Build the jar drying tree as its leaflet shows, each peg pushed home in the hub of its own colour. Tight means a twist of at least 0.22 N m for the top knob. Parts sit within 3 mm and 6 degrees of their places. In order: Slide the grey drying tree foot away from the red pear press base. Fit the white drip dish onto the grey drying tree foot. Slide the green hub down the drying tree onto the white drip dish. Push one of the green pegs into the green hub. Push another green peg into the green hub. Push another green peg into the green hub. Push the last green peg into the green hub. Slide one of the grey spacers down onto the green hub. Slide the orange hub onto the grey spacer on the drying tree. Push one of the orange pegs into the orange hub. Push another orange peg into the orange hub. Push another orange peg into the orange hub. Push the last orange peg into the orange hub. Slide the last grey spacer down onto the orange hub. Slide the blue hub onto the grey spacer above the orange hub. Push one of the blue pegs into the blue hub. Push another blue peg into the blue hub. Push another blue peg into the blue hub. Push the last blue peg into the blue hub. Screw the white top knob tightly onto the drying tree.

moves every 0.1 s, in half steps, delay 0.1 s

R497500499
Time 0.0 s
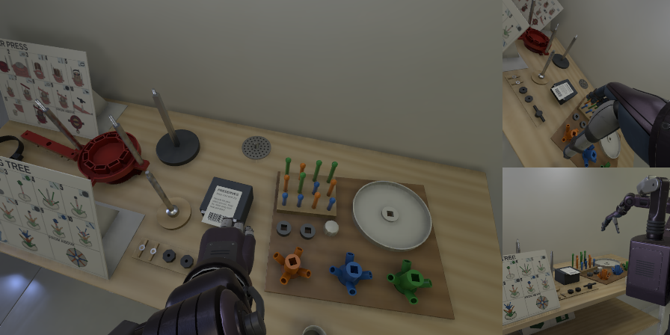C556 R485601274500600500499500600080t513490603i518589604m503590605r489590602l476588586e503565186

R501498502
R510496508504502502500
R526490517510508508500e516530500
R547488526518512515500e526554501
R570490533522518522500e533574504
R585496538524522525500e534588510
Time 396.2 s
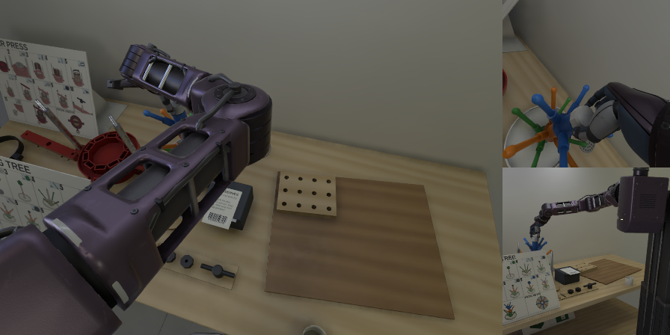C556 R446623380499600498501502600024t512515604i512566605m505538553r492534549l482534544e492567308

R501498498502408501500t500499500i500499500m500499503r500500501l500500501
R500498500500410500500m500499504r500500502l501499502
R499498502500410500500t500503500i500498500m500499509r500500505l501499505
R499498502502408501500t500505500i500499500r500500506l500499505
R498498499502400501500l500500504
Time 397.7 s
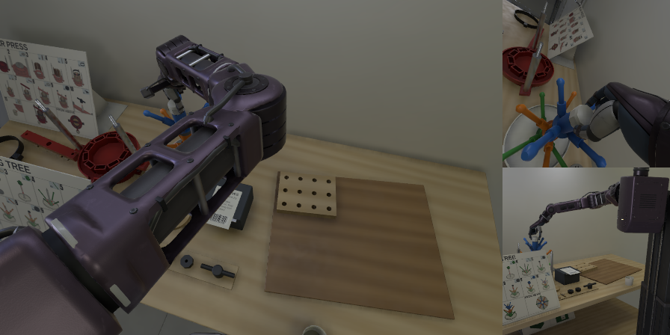C556 R446623380501600498450502587018t512519604i513563605m505536557r492534551l483533546e496563307

R496498498500600500500
R498498499500606500500t503515496i501484496
R498498499501580498500t501507499i500493499m500500501
R498498499501532498500t500499500i500501500r499500501l500500501
R499498497498470499500t500498500i501504500
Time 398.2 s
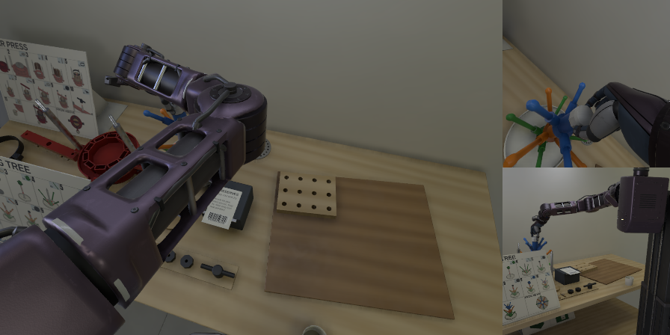C556 R446623380498600499528502596019t512518604i513562605m505536554r492534549l482533544e489569310

R499498497498418499500t501498500i501504500
R502500496500398500500
R502498496500400500500i500501500
R501498498500408500500t500499500i500499500
R500498500502410501500t500498500i499499500m500500504r500500502l500500502
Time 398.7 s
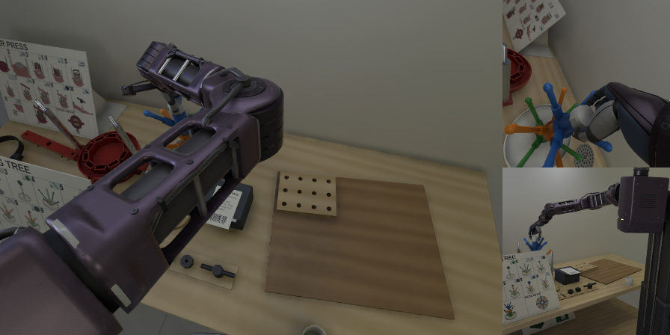C556 R446623380500600498470502595024t512515605i514566605m505536555r491533550l482533545e495564308

R498498499502412501500m500500505r501499502l500500503
R498498499502410501500t500505500i499495500m500500506r500500505l500500505
R498498499500400500500i499500500
R497498496501410503500i500501500r500501503
R494498495501446503500t501501500i501498500
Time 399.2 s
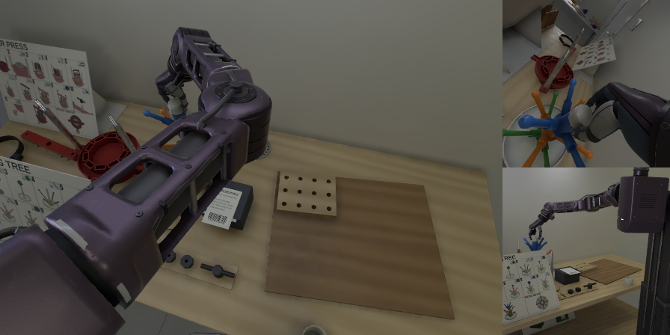C556 R447623381501600499407501536021t512517605i512565605m505536562r491533555l482533550e484570312

R497498496501500498500t500507499i501491499r500500499l501500499
R501500498500552496500t501515496i502484497m500500498r500500497l501500498
R502500496499586497500t501519495i502483496m500500497
R500498496500594500500l501500498
R498498495502588501500t502518496i502482496m500500497r500500498l501500498
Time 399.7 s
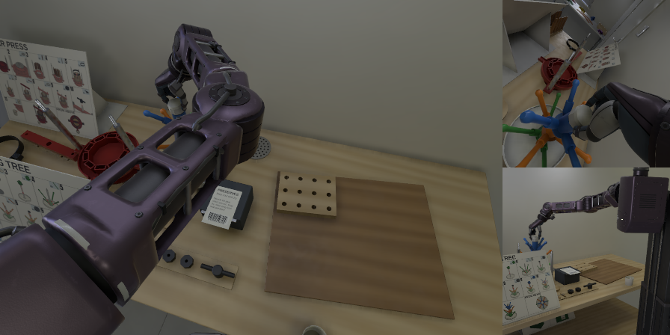C556 R446623381502600499415502552019t513518604i513562605m505536560r492534553l482533549e490568310

R497498496502586501500m500500497r500500498
R496498496500586500500i501482496r500500498l500500498
R497498496499590502500
R496498498500600500500t504517496m500500497r500500498l500500498
R498498499500610500500t504516496
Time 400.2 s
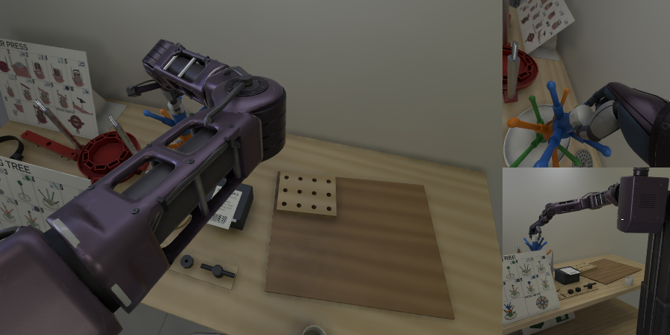C556 R446623380500600498475502597018t511519604i513563605m505536556r492533551l483533546e495564308

R498498499501586498500t501508499i501492499m500500499r500500499
Rt499500500i500501500m500500502r500500501l500500501
R499498497500482500500t499498500i500503500
R499498497500426500500t500497500i500504500
R502498496500400500500
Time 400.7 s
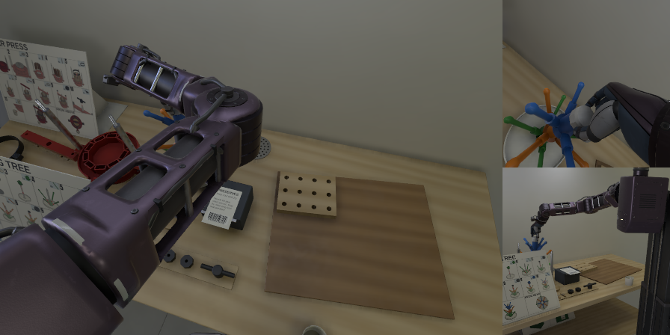C556 R446623380498600499525502597021t511516605i512564605m505536556r492533550l482533545e489569310

R502498496500400500500
R501498498500406500500
R498498499503410499500t500499500
R497498501502412501500i500499500m500500503r500500502l500500501
R500498500502410501500t501506500i500495500m500500506r500501505l500500504
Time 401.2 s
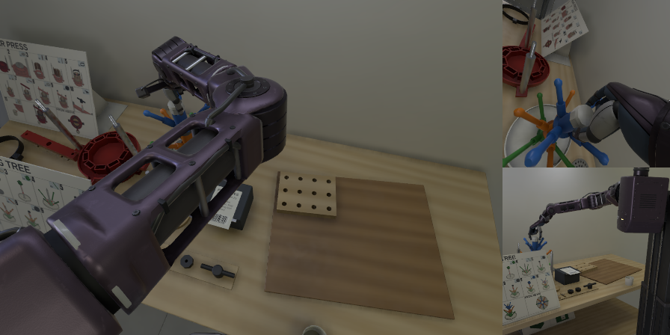C556 R446623380501600499438502579025t511514605i512567605m505536556r492533551l482533546e494565308

R500498500502402501500t501506500
R497498496502406501500i501500500
R494498495502436501500t501503499i501495499
R494498495500472500500t500510497i501489498m500500498r500500498l500500499
Rt501518495i502483496m500500497l501500498
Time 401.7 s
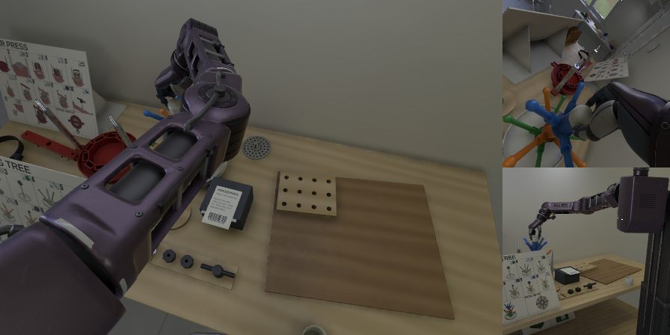C556 R446623380500600500403500524021t513517605i513564605m505536562r492534555l482533550e482571313

Rt501519495
Rt501520495i502484496m500500497r500500498l501500498
R501498498502526496500i502484497m500500497r499500498l500500498
R501498498502566496500r499500498e573480472
R500498496501590498500m500500497r500500498l500500498
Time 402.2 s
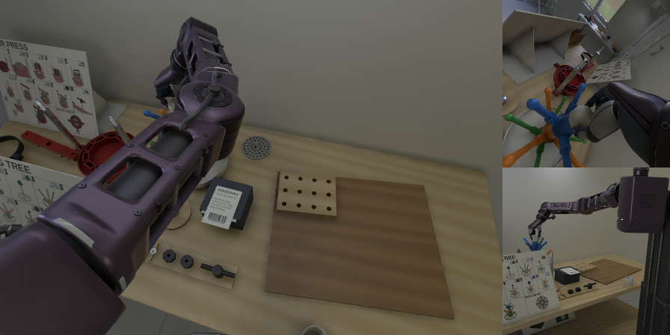C556 R446623381501600499404501527019t513517604i513561605m505536558r492534552l483533547e482571313

R500498496500592500500
R499498497500588500500t502518496i501483496m500500497r500500498l500501498
R497498496500586500500
R497498496500588500500m500501498r500500498l500501498
R498498499500592500500
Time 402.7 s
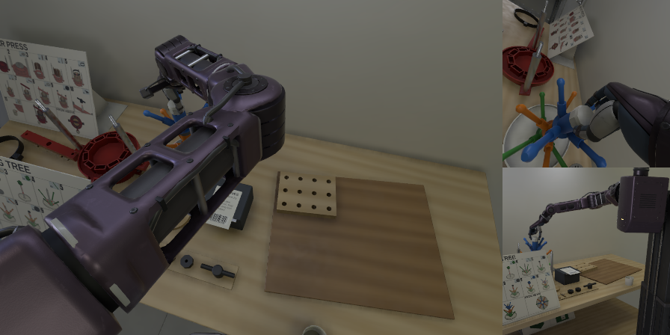C556 R446623380501600498457502590018t512518604i513562605m505537554r492534549l482534544e495563308

R498498499500602500500
R498498499501606498500t503514497i501486497r500501499
R498498499501576498500t501506499i500495499r500501500
R499496497499528497500t500499500i500501500r500500501
R499498497498466499500t500498500i500503500
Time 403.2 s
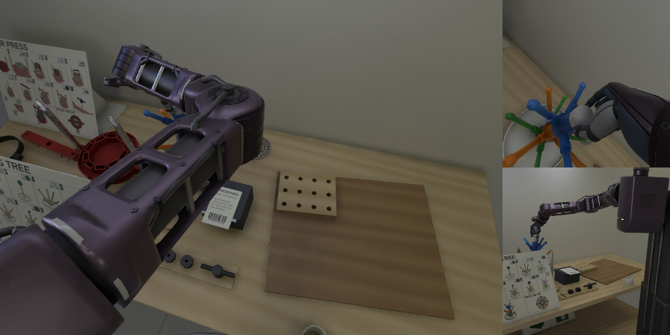C556 R446623380500600499527501596020t512517605i513562605m505537553r492535548l482534543e488569310

R499498497498418499500t500497500i500504500
R500498496500398500500
R502498496499398502500
R501498498499404502500t499498500i500499500m500499501l500500501
R500498500501408503500t500499500m500499505r500500502
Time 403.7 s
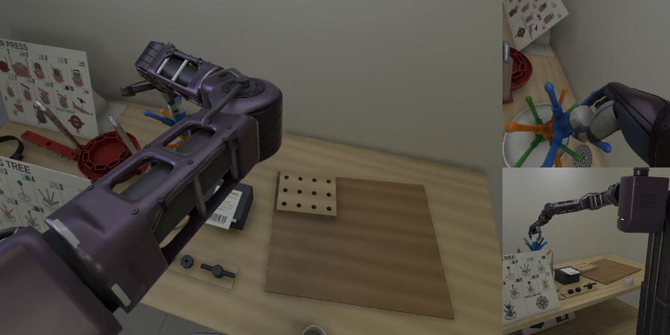C556 R446623380502600498468503595025t512514605i513567605m505537553r492534549l482534543e495564308

R500498500501410503500t501504500i500498500m500499509r500500505l500499507
R498498499501408503500t501506500i500495500r500500506
R498498499502402501500i499500500
R496498496501416503500t500502499i500498500
R494498495501454503500t500508498i501491499m500500499r500500499l500500499
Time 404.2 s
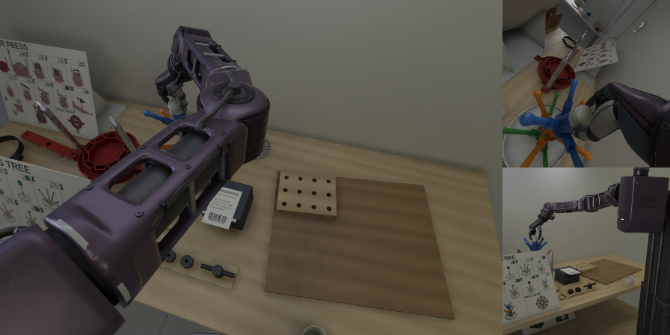C556 R447623381502600500409502541021t513517605i513565605m505536562r492534555l482533550e488569311

R497498496501506498500t501515496i502485497m500500497r500500497l501500498
R501498498500556496500t501519496i502484497
R502498496500588496500t501520495i502484496m500500497r500500498l501500498
R500498496501594498500m500500497r499500498l500500498
R497498496502592501500r499500498l500500498
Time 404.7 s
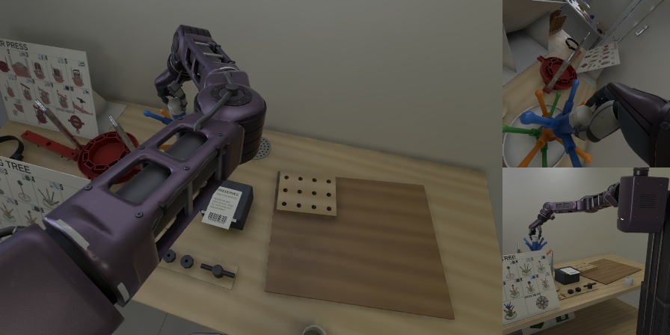C556 R446623380503600499416503553019t513518604i514562605m505536559r492534552l483533548e490568309

R497498496502588501500i501483496m500500497r500500498l500500498
R497498496500590500500
R496498498500596500500t503518496m500500497r500501498l500500498
R498498499501606498500
R498496499501608498500t503514497i501486497
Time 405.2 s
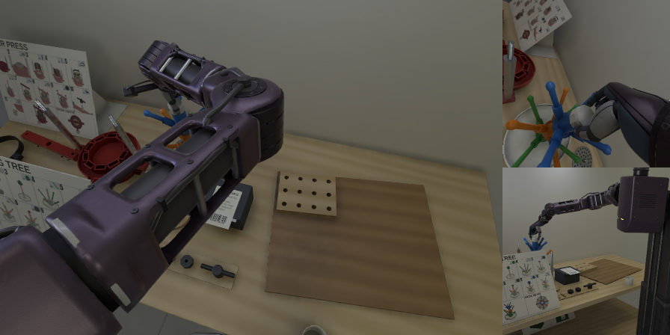C556 R446623380501600498481502598018t512518604i513562605m505536555r492534550l482533545e494565308

R498496499501574498500t501506499i501495499m500500501r500499500
R499498497500524500500t499499500i500501500r500499501l500500501
R499498497500462500500t499498500i500503500
R500498496500416500500t500498500i500503500
R502498496498396499500
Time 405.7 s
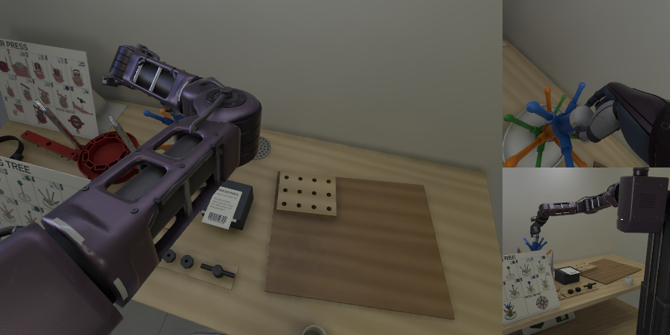C556 R446623380501600498520501598022t512516605i513564605m505536555r492534550l482533545e489570310

R502498496497398501500
R501498498499404502500
R498498499501410503500t500498500i500499500m500500502r500500502l500500501
R500498500501412503500t501503500i500498500m500500508r500500505l501499505
R498498499501408503500t501505500i500495500r500500505
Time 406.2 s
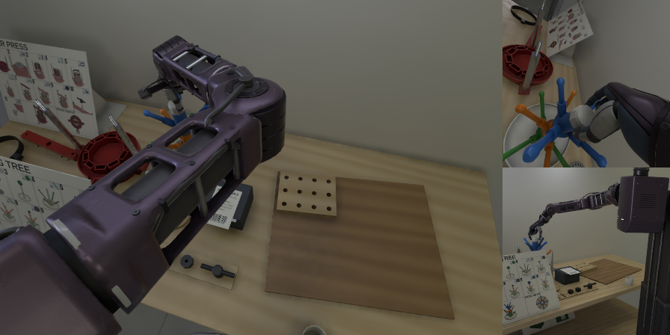C556 R446623380503600499439503579024t512515605i513566605m505536555r492534550l482533546e495565308

R498498499501402503500i499500500
R495498497501416503500t500505499i500495500m500501501
R494498495502454501500t500510497i501489498m500500498r500501498l500501498
R497498496501504498500t501517495i502483496m500500497r500500497l501500498
R501498498500556496500t501519496i502485497l501500498e556482479
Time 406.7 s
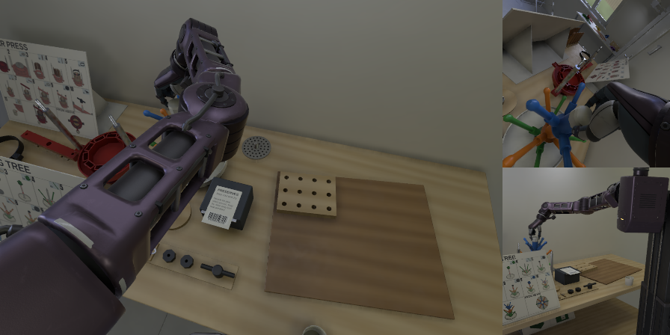C556 R446623380500600500403500523020t514516605i513562605m505537562r492534555l482532550e482571313

R501498498499588497500t501520496i502485497m500500497r500500498l501500498
R500498496500596500500r500500498l500500498
R497498496502590501500i501484496m500500497r500500498l500500498
R497498496500588500500t502517495i501483496m500500497r500500498l500500498
R496498498500592500500
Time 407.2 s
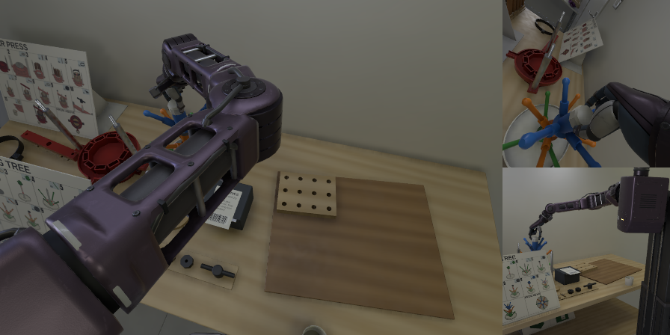C556 R446623380502600499437502577018t513519605i513563605m506537558r492534551l483533546e495564308

R496498498500596500500m500500497r500500498l500500498
R498498499501604498500
R498498499501608498500t502514497i501486497
R498496499501574498500t500506499i500495499m500500501l500500501
R499498497500526500500t500499500i500501500r500500501
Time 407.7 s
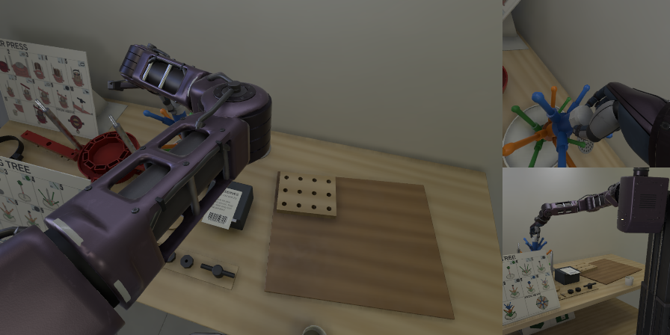C556 R446623380501600498518502598019t513518604i513562605m506537554r492534549l482533544e489569310

R501498498500464500500t500497500i500503500
R502498496500416500500i501503500
R500498496498396499500
R500498496499398502500
R499498497499406502500
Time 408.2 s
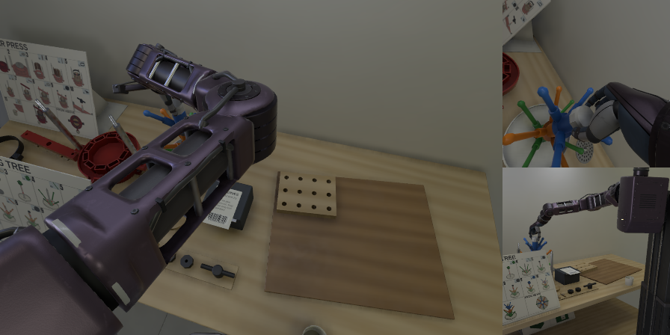C556 R446623380502600498484502599024t513515604i513566605m506537555r492534550l482533545e494566308

R500498500501408503500t500498500i499499500m500500503r500500502l500500501
R500498500501410503500t500503500i499498500m500500507r500500505l500500504
R500498500501408503500t500505500i499496500r500500506l500500505
R498500499500402500500i500500501
R495498497502416501500t500502500i501496500
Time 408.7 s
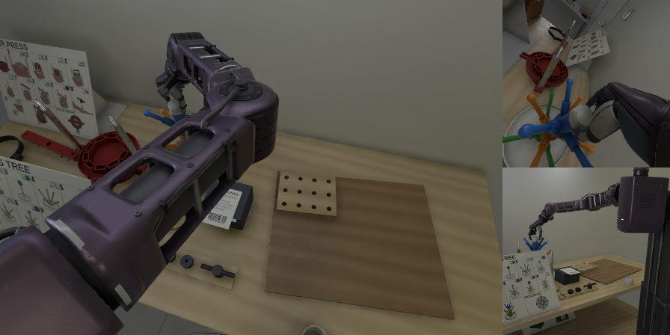C556 R447623380502600499418502557022t513516604i512566605m506536561r492533554l482532549e491567309

R494498495501454503500t501508498i502489498m500500499r500501498l500501499
R496498496500484500500t501515496i502484496m500500497r500500497l501500498
Rt500518495i502484496
Rt500519495i502484496m500500497r500500498l501500498
R500498496501504498500m500500497r500500498l500500498
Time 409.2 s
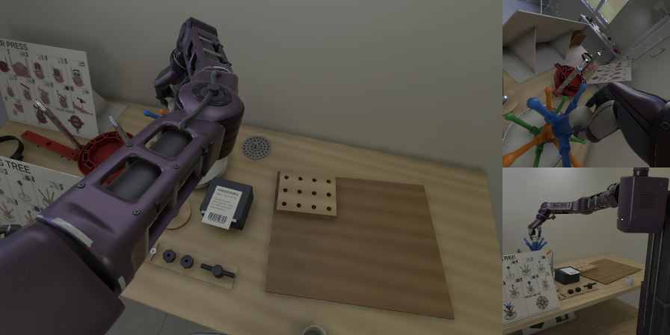C556 R446623380501600500402501521019t514517604i513561605m506537560r492534553l483533549e481570313

R501498498501538498500r500500498
R501498498501576498500i502484497m500500497r500500498l500500498
R500496496503594499500
R500498496502590501500t501518496m500500498r499500498l500501498
R497498496501586503500
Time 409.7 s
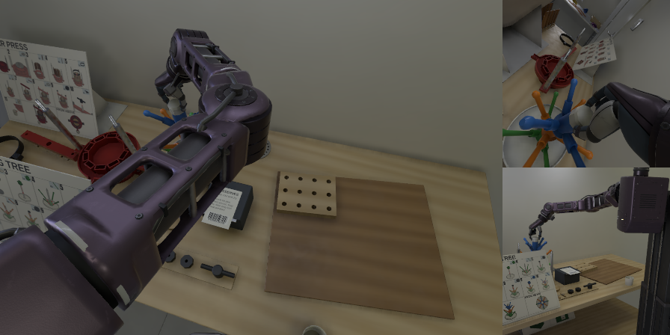C556 R446623380502600500420502559019t512518604i513562605m506537555r492534551l482533546e492567309

R497498496500584500500t503517496m500501498r500501498l500501498
R497498496500588500500
R498498499500594500500
R498498499502606501500
R498498499503602499500t502511498i501488498
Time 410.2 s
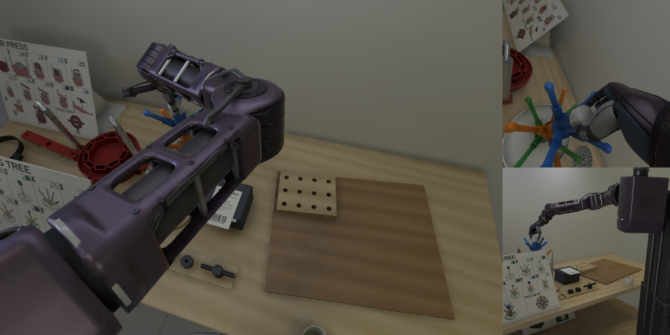C556 R446623380501600499484501599019t513518604i513562605m506538553r492535548l482534544e494566308

R499498497503564499500t500503500i500497500
R499498497500510500500t499499500i500502500
R500498496498448499500t500497500i500504500
R500498496498408499500
R500498496498398499500
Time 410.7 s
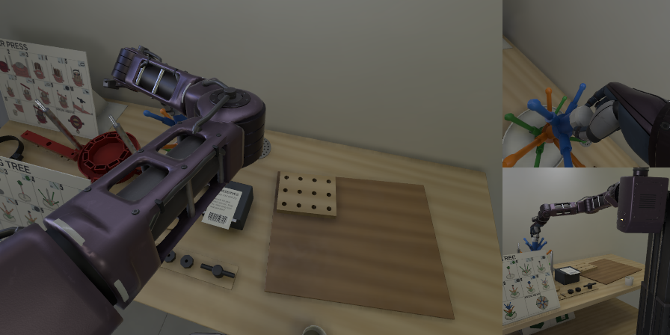C556 R446623380501600500515500599023t512516605i513565605m506538553r492535548l482534544e490569309

R501498498497404501500
R500498500499410502500
R500498500501414503500t500498500i500499500m500499502r500500502l500500501
R500498500502416501500t500504500i499496500m500499509r499499507l500499507
R500498500500410500500t501506500i500495500
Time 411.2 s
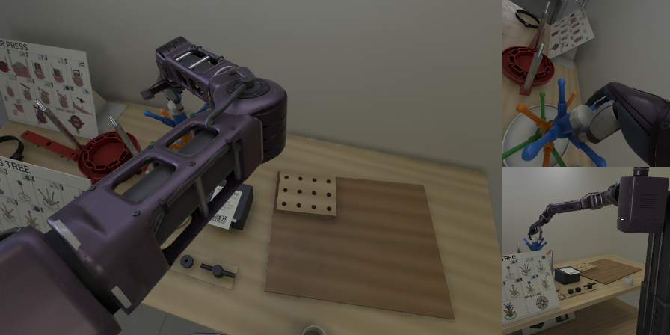C556 R446623380501600500437501578025t512514604i513566605m506537553r492535548l482534544e495565307

R498498499500402500500t501505500i500500499
R494498495499420502500i501496500r500500502l500500501
R494498495499458502500t500508498i501489498m500500499r500500499l500500499
R497498496501510498500t500515496i501483497m500500497r500500497l501500498
R501500498502562496500t501518495i502484496e565482474
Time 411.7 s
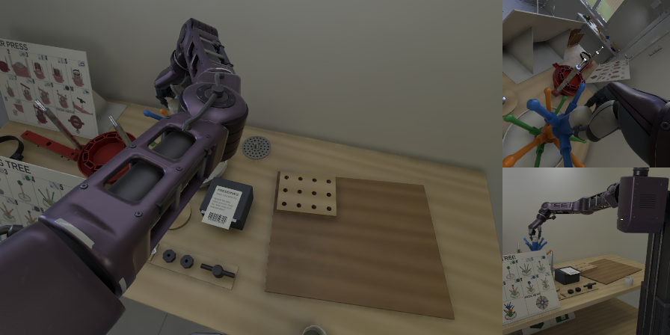C556 R446623380500600500403500522021t514516605i513563605m506537562r491534555l482533550e481571313

R502498496501590498500t501520495i502484496m500500497l501500498
R500498496502592501500m500500497r500500498l501500498
R497498496502588501500r500500498
R497498496502586501500m500500497r500500498l500500498
R497498496500588500500
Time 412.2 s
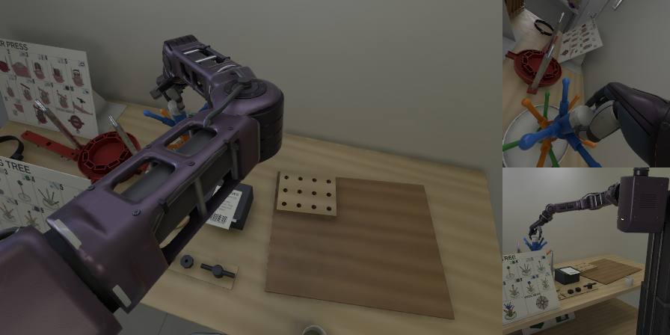C556 R446623380501600500437501578019t512518604i513562605m506537557r491533551l483533547e495564307

R497498496502592501500t503518496m500500498r500500498l500500498
R499498497502600501500
R499498497503608499500t502515497i501485497m500500498
R498496499501578498500t500506499i500494499m500500499
R499498497501532498500t499499500i500501500m500500501r500500501l500500501
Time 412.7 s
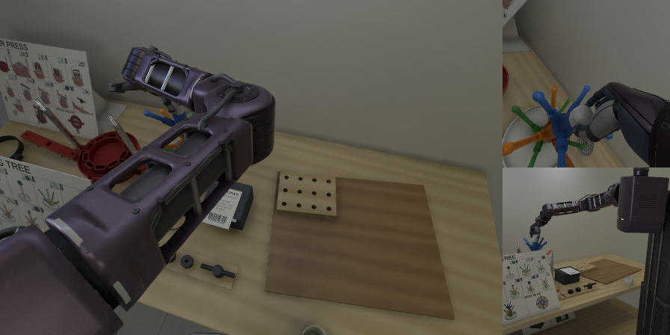C556 R446623380500600500516500599018t513518604i513562605m506537554r492533549l482533545e491569309

R499498497498470499500t500498500i501503500
R502498496498418499500t500498500i500503500
R502498496497398501500
R500498496499400502500
R499498497499408502500
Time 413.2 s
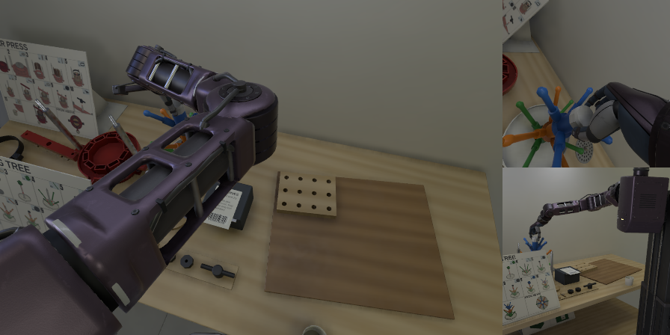C556 R446623380502600499486501599024t512515605i513566605m506537555r492533550l482533546e494566308

R498498499500410500500
R498498499502414501500t500498500i500498500m500500502r500500501l500500501
R498498499501412503500t501505500i500495500m500500507r500501505l500500505
R500498500499406502500i500498500
R496498498499408502500t501507499i501494499l501500503
